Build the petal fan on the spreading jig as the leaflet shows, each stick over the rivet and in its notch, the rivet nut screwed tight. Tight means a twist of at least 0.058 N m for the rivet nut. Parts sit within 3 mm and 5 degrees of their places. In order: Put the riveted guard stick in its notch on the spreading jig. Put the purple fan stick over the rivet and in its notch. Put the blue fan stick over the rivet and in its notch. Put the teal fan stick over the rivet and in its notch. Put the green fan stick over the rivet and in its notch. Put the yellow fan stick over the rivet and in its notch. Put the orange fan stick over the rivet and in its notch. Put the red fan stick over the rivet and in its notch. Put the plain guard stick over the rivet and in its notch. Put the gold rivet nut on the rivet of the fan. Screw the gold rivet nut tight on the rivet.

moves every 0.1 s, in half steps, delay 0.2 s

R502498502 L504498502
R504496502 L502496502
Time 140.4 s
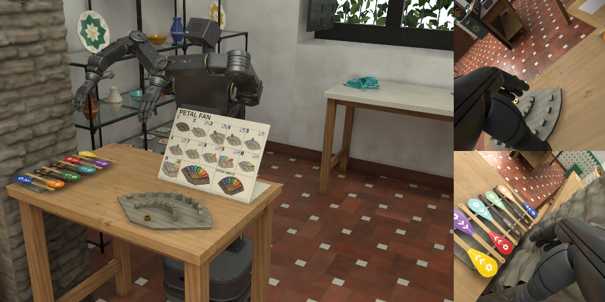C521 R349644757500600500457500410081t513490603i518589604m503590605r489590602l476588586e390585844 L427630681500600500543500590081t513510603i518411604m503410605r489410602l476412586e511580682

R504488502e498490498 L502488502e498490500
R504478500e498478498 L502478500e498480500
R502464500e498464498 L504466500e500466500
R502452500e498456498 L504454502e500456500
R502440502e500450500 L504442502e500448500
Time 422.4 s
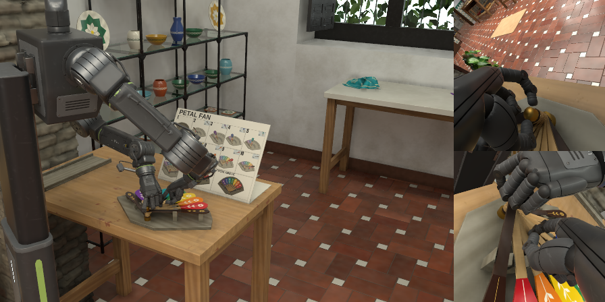C521 R460688607499600500406499535000t527566579i524593601m504534554r492531549l481532545e474610537 L437687599500600500459500591005t505474590i524450591m505462564r492466558l482467551e372632666

Lt508502500i493498500
Lt499500500i500500501
Ri500496502 Lt501501500i498498500m500501499r500500499
Lm500501498r500500498l500500499
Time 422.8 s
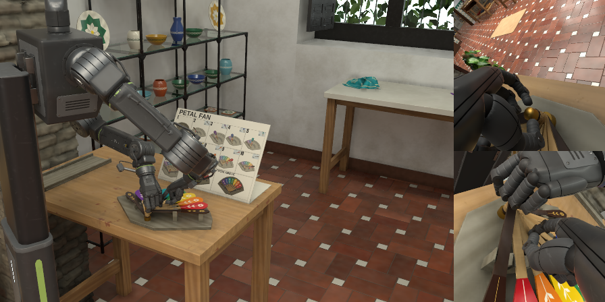C521 R460688607499600500406499535000t527566579i524593601m504534554r492531549l481532545e474610537 L437687599500600500459500591010t514477590i517446591m505462564r492466558l482467551e372632665

Li497498500
L498498500i498499500
hold
hold
Lt501496500i500505500
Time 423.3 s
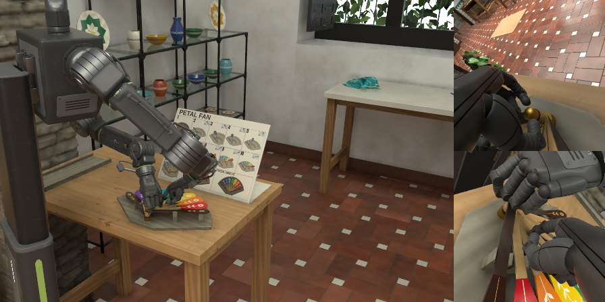C521 R460688607499600501406499535000t527566579i524592602m504534554r492531549l481532545e474610537 L437687599500600500459500591011t514477590i515444592m506463562r492466556l482467550e372632665

hold
Li500505500
Ri500496501 Lt500502500i501505500
Li501505500
Lt500501500i500501500
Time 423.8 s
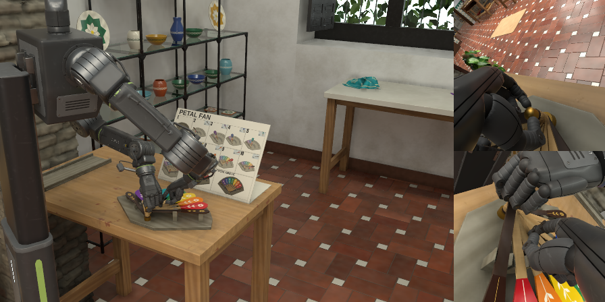C521 R460688607499600500406499535000t527566579i524592602m504534554r492531549l481532545e474610537 L437687599500600500459500591006t515475590i515448592m506464562r492466556l482467550e372631666

Lt501494498i501505497m500500499r500500499l500500499
Lt501490496i502508494m500500497r500500497l500500498
L498498500l501500498
Lt500491497i501509495m500500497r500500497l501500498
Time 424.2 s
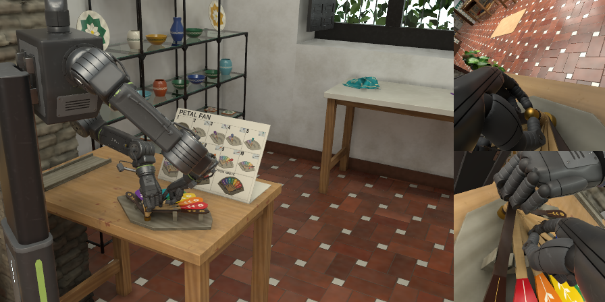C521 R460688607499600501406499535000t527566579i524593602m504534554r492531549l481532545e474610537 L437687599500600500459500591005t515475590i516451592m506463561r492466555l482467549e372632665

Lm500500497l501500498
Lt501492497r500500498l500500498
Li502510495m500500497r500500498l500500498
hold
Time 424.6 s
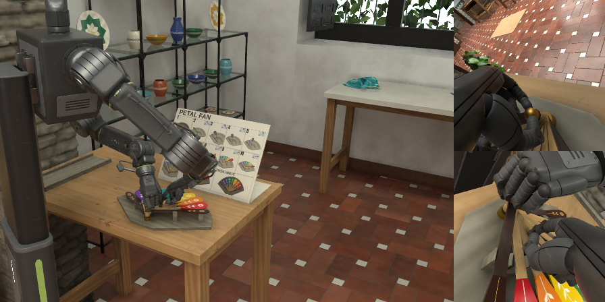C521 R460688607499600500406499535000t527566579i524592602m504534554r492531549l481532545e474610537 L437687599500600500459500591004t514474590i515451592m506463557r492466552l483467547e372632665

Ri500496502 L498498500500502500500m500500498r500500498l500500498
L498500500500510500500
L498500500500522500500t501491496m500499498r500499498l500499498
L498500500500532500500
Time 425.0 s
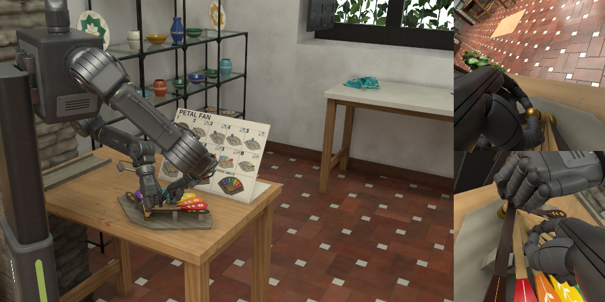C521 R460688607499600500406499535000t527566579i524592602m504534554r492531549l481532545e474610537 L437687599500600500459500591004t515474590i515451592m506463555r492467549l482467545e372631665

L498500500500538500500
L496500500500540500500
L496498500500540500500t500490496i502510494r499499499l500499500
Ri500497501 L498498500500540500500t500491496
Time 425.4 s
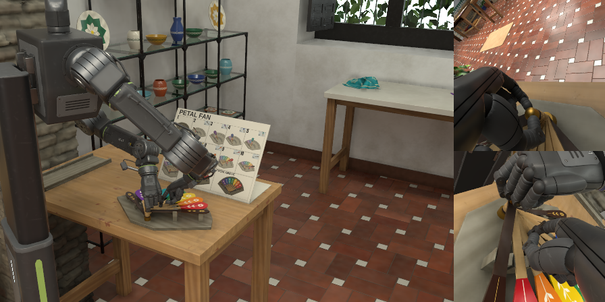C521 R460688607499600500406498535000t527566579i524592602m504534554r492531549l481532545e474610537 L438687599500600500475500597004t515474590i515451592m506462553r492466548l482466543e376630666

L498498500500540500500i502509494
L498498500500540500500r500499499
Ri500496501 L496498498500540500500
L496498500500540500500t500492496
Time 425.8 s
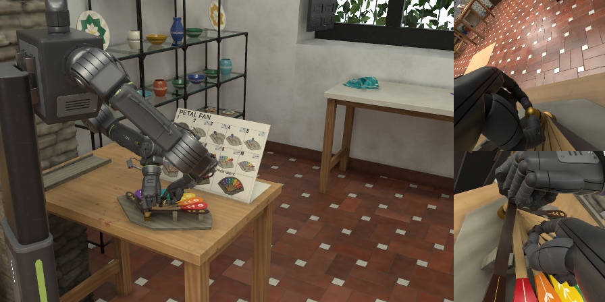C521 R460688607499600501406498535000t527566579i524593602m504534554r492531549l481532545e474610537 L437687599500600500497500600004t515474590i515451592m506462553r491465547l482465543e382628667

L496498500500540500500
L496498500500534500500
L498498500500524500500
Ri500495502 L498498500500518500500
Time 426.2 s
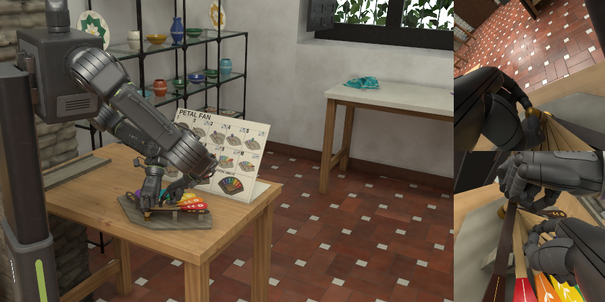C521 R460688607499600500406499535000t527566579i524593602m504534554r492531549l481532545e474610537 L437687599500600500519500598004t515474590i515451592m506462553r491464547l482465543e387626665

L498498500500514500500
L498498500500514500500
L496498500500514500500
L496498500500522500500e528484498
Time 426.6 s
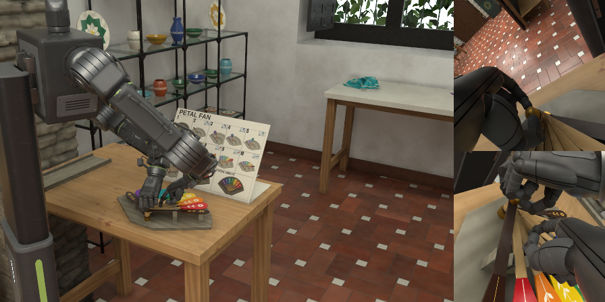C521 R460688607499600501406499535000t527566579i524593602m504534554r492531549l481532545e474610537 L437687598500600500529500596004t516474590i515451592m506462553r491464547l482465543e390625664

L496498500500528500500e540476500
Ri500495502 L498498500500528500500
R498498500500500500500 L498498500500492500500e488508499
Ri500494502
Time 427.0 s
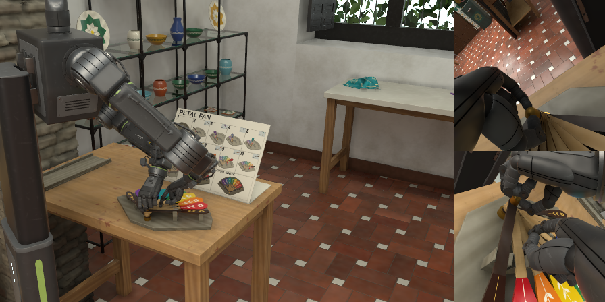C521 R460688607499600500406499535000t527566579i524593602m504534554r492531549l481532545e474610537 L437687598500600500540500591004t516474590i515451592m506462553r491464547l482465543e394623664

hold
Ri499496501
hold
Ri499498500
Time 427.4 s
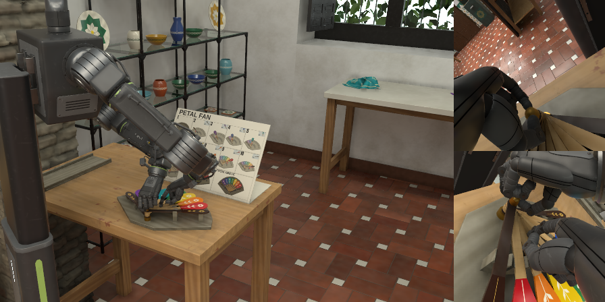C521 R460687607498600501406498535000t527566579i525590603m504534554r492531549l481532545e474610537 L437687598500600500536500593004t515474590i515451592m506462553r491464547l482465543e392624663

hold
hold
Lt499492497
hold
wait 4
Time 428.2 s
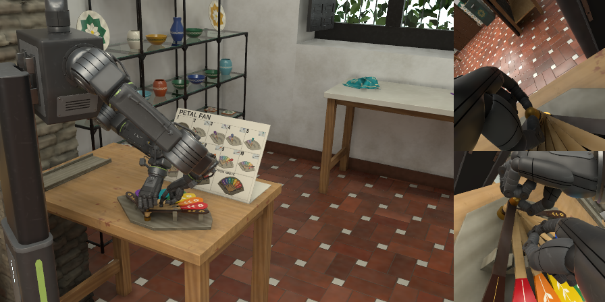C521 R460687607498600501406498535000t527566579i524590602m504534554r492531549l481532545e474610537 L437687598500600500535500594004t515474590i515451592m506462553r491464547l482465543e392624663

Ri500499501 Lt500496498i501505497
Lt501500500i500501500
Ri500500501 Lt500501500i500499500
Ri500501500 Lt500502500i500498500
Ri500501499 Lt499503500i500498500
Lt499503500i500497499
Ri500502499 Lt499504500i499494499m500501503r500501503l500501502
Ri500501500 Lt500501500i499495500m500501506
Lm500501506r500501506l501502504
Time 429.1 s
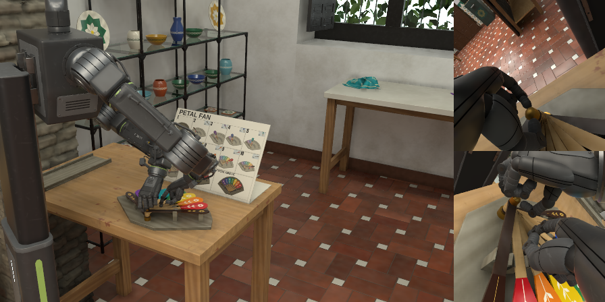C521 R460687607498600501406498535000t527566579i524591602m504534554r492531549l481532545e474610537 L437687598500600500535500594010t514478590i515447591m506462553r491464547l482465543e392624663

Lm500500505r500500504l500500503
Lm500500504r500500502l500500503
Lr500500502
hold
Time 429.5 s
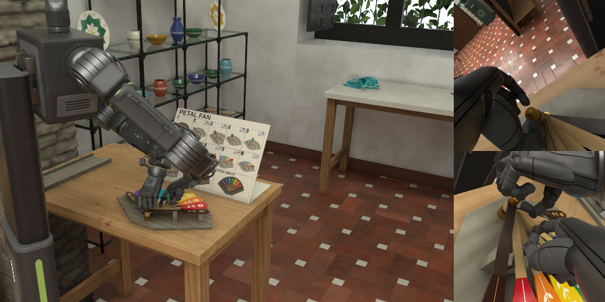C521 R460687607498600501406498535000t527566579i524592602m504534554r492531549l481532545e474610537 L437687598500600500535500594012t514478590i514443592m506464560r492465553l482466547e392624663

Lr500500502l500500501
hold
hold
Lr500501501
hold
Ll501501501
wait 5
L498500500500490500500
L498500500500478500500
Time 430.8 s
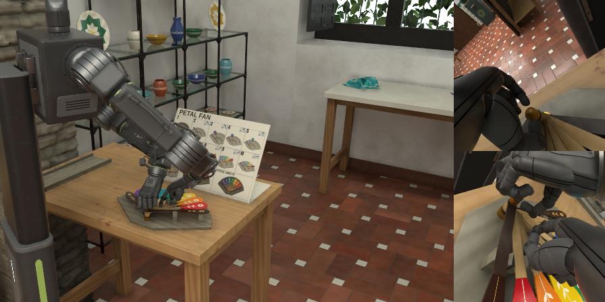C521 R460687607498600501406498535000t527566579i524592602m504534554r492531549l481532545e474610537 L437687598500600500535500594012t514478590i514443592m506464562r492466556l482467550e392624663

L498500500500460500500
Ri499500500 L496500502500446500500
L496498500500432498500
L498498502500424498500
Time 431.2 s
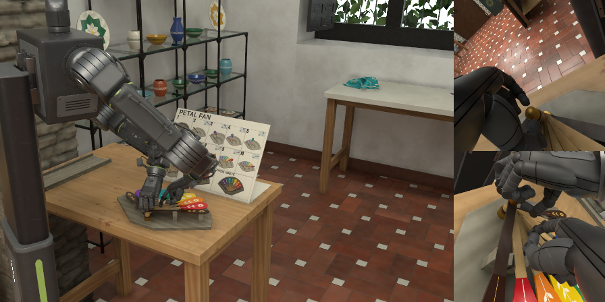C521 R460688607498600501406498535000t527566579i524592602m504534554r492531549l481532545e474610537 L437687598500600500522500597012t514478590i514443592m506464562r492466556l482467550e390625664

L498498502500422498500
L498500502498426498500
L498498500498438498500
L498500500500454500500
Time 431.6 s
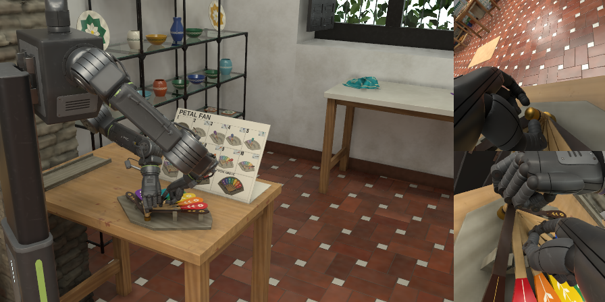C521 R460687607498600501406498535000t527566579i524593602m504534554r492531549l481532545e474610537 L437687599500600500482500598012t514478590i514443592m506464562r492466556l482467550e381628667

Ri501500500 L498500500500472500500
hold
hold
hold
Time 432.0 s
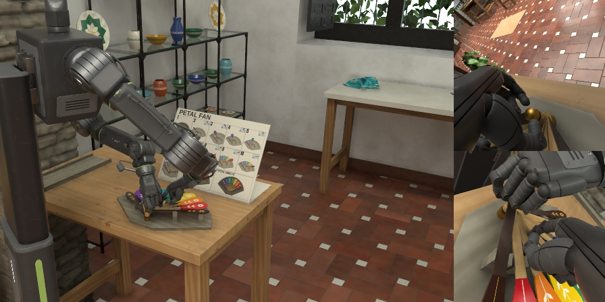C521 R460687607498600501406498535000t527566579i524592602m504534554r492531549l481532545e474610537 L437687599500600500458500591012t514478590i514443592m506464562r492466556l482467550e373631666

hold
R496502500
R496504500i500499500
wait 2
L498498500
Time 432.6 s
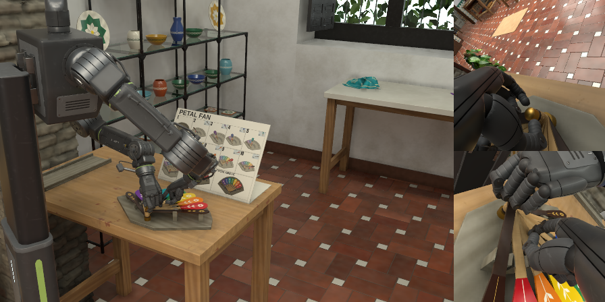C521 R460688607498600501406498535000t527566579i524593602m504534554r492531549l481532545e474610537 L437687599500600500457500591012t514478590i514443592m506464562r492466556l482467550e372632666

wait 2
Ri500498501 Lt500495501i501505500
hold
Lt500496500i501505500
Lt500502500i501505500
Lt500503499i500505500
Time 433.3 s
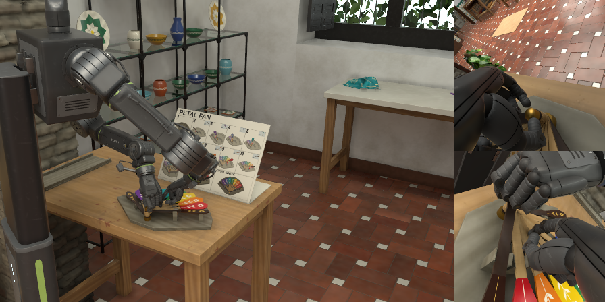C521 R460688607498600501406498535000t527566579i524592602m504534554r492531549l481532545e473610538 L437687599500600500458500591008t514475591i515447592m506464562r492466556l482467550e372632666

Ri499499501 Li500505500
Lt500496498i500504497r500500499
Lt501487495i502510493m500500498r500500498l500500498
R498502500 Lt502482492i503514489m500500497r500500497
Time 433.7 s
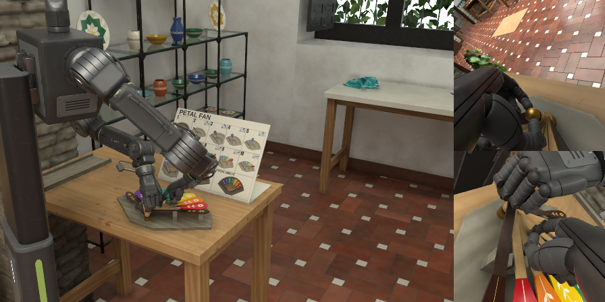C521 R460688607498600501406498535000t527566579i524593602m504534554r492531549l481532545e473610538 L437687599500600500458500591007t514477590i515452592m506464562r492466556l482467550e372632666

Ri500499500 Li503515489l501500498
Li503515490m500500497r500500498l501500498
Lt501489496i502511494r500500498
Ri500498501 Lt501491496i501509495m500500497r500500498l500500498
